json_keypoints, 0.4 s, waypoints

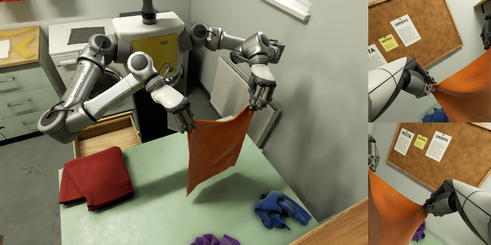R 612 -48 1262, 40 26 -88, 87 18 45, 0, tips 18 49 134, 26 57 137, 6 53 136, -11 51 132. L 614 205 1262, 40 -27 -88, -87 18 -45, 0, tips 17 -43 134, 27 -55 136, 7 -53 136, -11 -51 132. Base. Camera 978 -244 1748, -59 29 -75, 39 92 5
{"right": {"points": [564.3, -80.0, 1367.4, 603.8, -50.1, 1257.7, 621.2, -46.4, 1266.8], "thumb": [18.3, 49.2, 134.5], "index": [26.0, 57.0, 136.6], "middle": [6.4, 53.0, 136.2], "ring": [-11.1, 51.4, 131.8]}, "left": {"points": [566.4, 236.7, 1367.6, 605.7, 206.5, 1257.9, 623.2, 202.8, 1267.0], "thumb": [17.3, -43.4, 134.5], "index": [27.4, -55.0, 136.0], "middle": [7.4, -53.3, 135.6], "ring": [-11.2, -51.3, 131.7]}, "base": [0.0, 0.0, 0.000]}

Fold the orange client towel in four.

{"right": {"points": [566.4, -80.0, 1366.5, 605.7, -50.2, 1256.6, 623.5, -46.4, 1265.9], "thumb": [24.0, 91.2, 109.4], "index": [19.1, 29.9, 123.2], "middle": [5.3, 38.4, 128.1], "ring": [-11.1, 51.8, 131.7]}, "left": {"points": [568.5, 236.7, 1366.6, 607.9, 206.5, 1256.9, 625.3, 202.8, 1266.0], "thumb": [23.3, -86.4, 109.5], "index": [17.9, -28.6, 122.1], "middle": [4.8, -39.9, 127.7], "ring": [-11.2, -51.2, 131.7]}, "base": [-7.7, 0.0, 0.000]}
